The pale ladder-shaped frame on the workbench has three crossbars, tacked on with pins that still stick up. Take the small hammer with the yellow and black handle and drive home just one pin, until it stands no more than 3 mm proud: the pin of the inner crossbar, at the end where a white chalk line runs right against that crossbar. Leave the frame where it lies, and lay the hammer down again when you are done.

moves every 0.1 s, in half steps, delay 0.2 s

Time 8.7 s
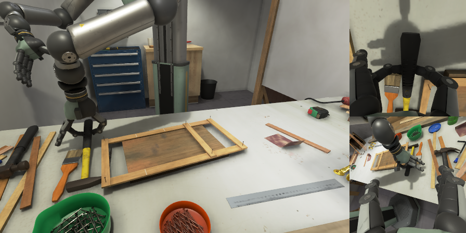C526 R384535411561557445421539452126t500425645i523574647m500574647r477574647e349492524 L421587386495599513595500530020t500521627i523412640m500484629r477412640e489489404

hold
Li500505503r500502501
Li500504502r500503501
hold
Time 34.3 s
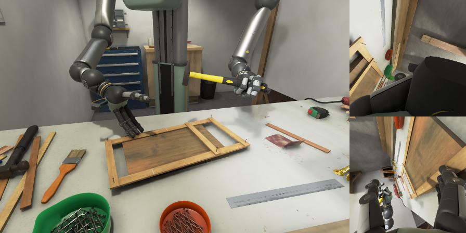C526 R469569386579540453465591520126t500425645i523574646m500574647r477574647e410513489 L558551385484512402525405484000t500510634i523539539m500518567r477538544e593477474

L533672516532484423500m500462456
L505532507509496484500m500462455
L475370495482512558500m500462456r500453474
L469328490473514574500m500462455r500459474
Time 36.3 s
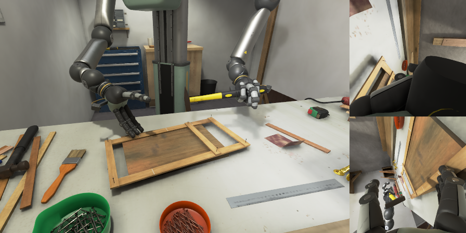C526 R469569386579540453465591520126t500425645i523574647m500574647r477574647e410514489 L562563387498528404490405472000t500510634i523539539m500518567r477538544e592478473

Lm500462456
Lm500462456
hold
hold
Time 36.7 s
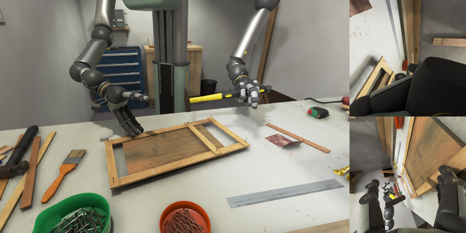C526 R469569386579540453465591520126t500425645i523574647m500574647r477574647e410514490 L562563387498528404490404472000t500510634i523539539m500518566r477538544e592478473

hold
Lm500462456
Lm500462455
Lm500462456
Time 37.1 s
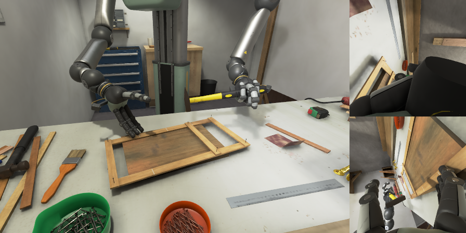C526 R469569386579540453465591520126t500425645i523574647m500574647r477574647e410514490 L562563387498528404490404472000t500510634i523539539m500518566r477538544e592478473

Lm500462455
Lm500462456
L496494501498500511500m500462455
L486488497490506536500m500462456
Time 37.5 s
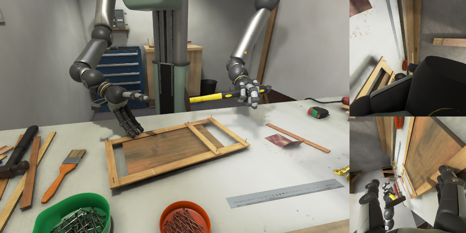C526 R469569386579540453465591520126t500425645i523574647m500574647r477574647e410514490 L562563387498528404490404472000t500510634i523539539m500518567r477538544e592478473

Ri500504498 L477470494485510556500m500462455
L475432495485512559500
L482428498489508544500m500462456
L499500503502500503500
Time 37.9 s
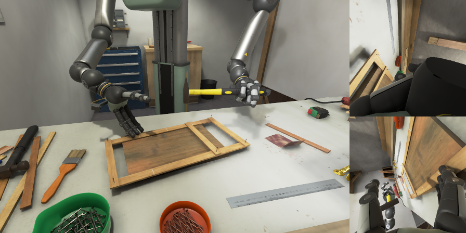C526 R469569386579540453465591520126t500425645i523574647m500574647r477574647e410514490 L559558386487517402515403481000t500510634i523539539m500518566r477538544e592478474

L517588508515492461500
L533666514527484423500
L529652514528486430500
L498494504502500503500m500462455
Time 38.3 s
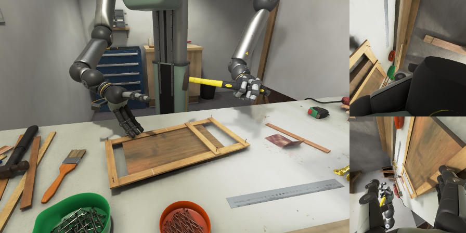C526 R469569386579540453465591520126t500425645i523574646m500574647r477574647e410514489 L560566386491522403506403478000t500510634i523539539m500518566r477538544e587486475

Ri500503499 L475358495481512564500m500462456
L469334490473514574500m500462455
L478394496485510549500m500462456
L497494502499502503500
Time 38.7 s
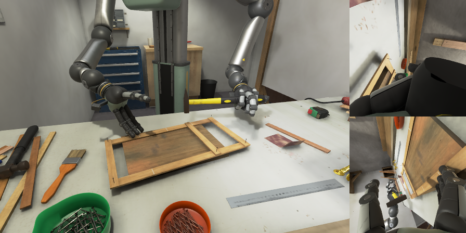C526 R469569386579540453465591520126t500425645i523574646m500574647r477574647e410514489 L559560386488518402515403480000t500510634i523539539m500518566r477538544e592478475

L517588508513494459500
L533666514527486426500
L529650514526486431500
L498496504503498501500m500462455
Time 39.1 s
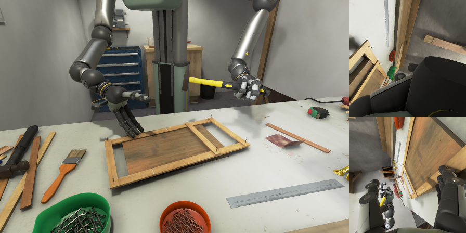C526 R469569386579540453465591520126t500425645i523574647m500574647r477574647e410514490 L560566386490522403505403478000t500510634i523539539m500518566r477538544e587486476

Rm500504499 L473356496481512564500m500462456e556416486
L467332491474514576500m500462455
L477392494483510550500t500495499m500462456
L498494501499502503500
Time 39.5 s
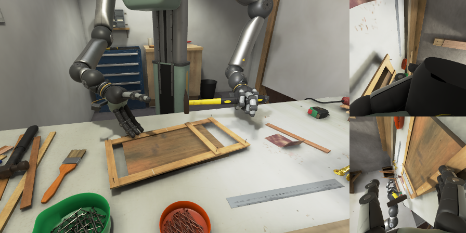C526 R469569386579540453465591520126t500425645i523574647m500574647r477574647e410513489 L560565386491522403507403478000t500510634i523539539m500518566r477538544e590482475

L517588508515494461500
L535666515527484426500
L530652516526486429500
Rm500505498 L498496504503500501500t500495498m500462455
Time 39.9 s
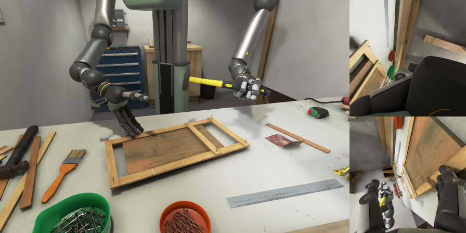C526 R469569386579540453465591520126t500425645i523574647m500574647r477574647e410513489 L559561386487519403513403479000t500510634i523539539m500518566r477538544e591480474

L472356495482512566500t500495499m500462456
Rm500505497 L466332489474514576500m500462455
L477392494483510550500m500462456
L498496501499502503500
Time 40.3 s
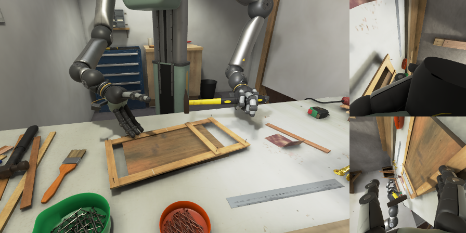C526 R469569386579541453465591520126t500425645i523574647m500574647r477574647e410513489 L560565386491522403507403477000t500510634i523539539m500518566r477538544e590482475

L518588509513492459500t500495498
L535664515526484424500
L530654516528486430500t500495499
L497490502502500506500t500495499m500462455
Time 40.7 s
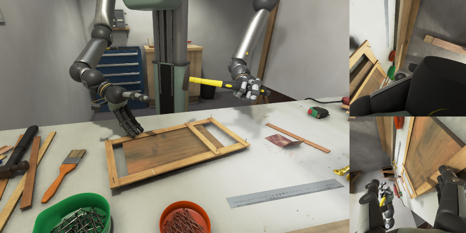C526 R469569386579541453465591520126t500425645i523574647m500574646r477574647e410513489 L560566386491522403505403477000t500511635i523539539m500518566r477538544e587486476

L472356495481514564500m500462456e559416487
L466330489473514574500m500462455e554418483
L478392496483510550500m500462456e528452488
L498492501499502506500e502496499
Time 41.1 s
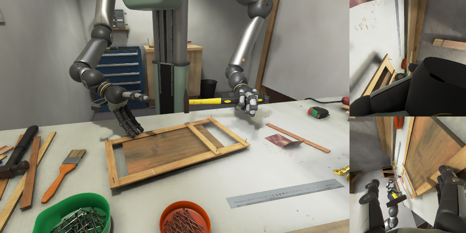C526 R469569386579541453465591520126t500425645i523574647m500574646r477574647e410513489 L559560386488519403513403480000t500511635i523539539m500518566r477538544e592478474

L517588508515494461500
L533664514527486426500
L529650514528486430500
Ri500503499 L498494504502498503500
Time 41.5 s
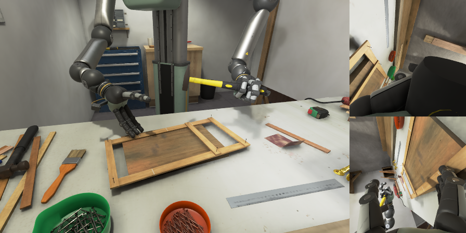C526 R469569386579540453465591520126t500425645i523574647m500574646r477574647e410513489 L559561386488519403512403479000t500511635i523539539m500518566r477538544e591480474

L473356496481512564500
L466330489473514574500
Rm500504499 L477392494483510550500
L498494501501502504500
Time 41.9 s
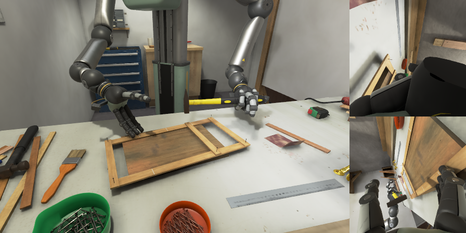C526 R469569386579540453465591520126t500425645i523574647m500574646r477574647e410513489 L559560386488519402514403480000t500511635i523539539m500518566r477538543e592478475

L518588509515494461500
L535666515526486424500
L529654514528486430500
L497494502502498503500
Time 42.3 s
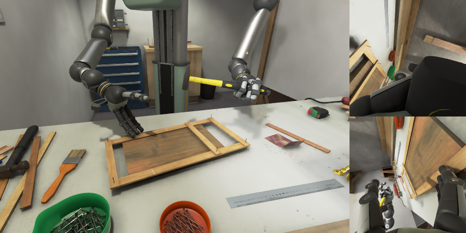C526 R469569386579541453465591520126t500425645i523574647m500574647r477574647e410513489 L560566386491522403505403477000t500511635i523539539m500518566r477538543e587486476

Rm500504498 L472354495479512565500r500450475
Ri500503498 L467334491473514574500e551420487
L478394496485510549500
L498494501501502504500
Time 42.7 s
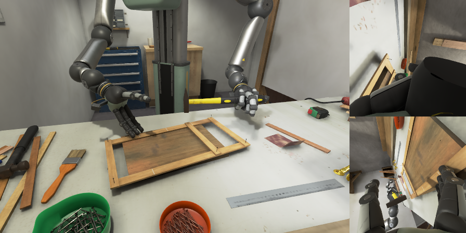C526 R469569386579541453465591520126t500425645i523574647m500574647r477574647e410513489 L559560386488518402514403480000t500511635i523539539m500518566r477538543e592478475

L517588508515492461500
L533666514526484424500
L529654514528486430500
L499500506503500501500
